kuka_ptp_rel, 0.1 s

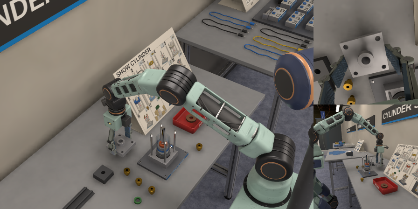R joints -13 54 -23 79 23 52 -13, 621 -13 56, 0 -1 -100, -5 -100 1, 83. Torso joints 371. Camera -104 858 1289, 40 -62 -67, -85 -53 -1

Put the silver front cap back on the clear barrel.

PTP_REL {A1 -0.41, A2 -3.13, A3 -0.57, A4 2.08, A5 -0.89, A6 1.00, A7 -0.09}
GRIP(74.8)
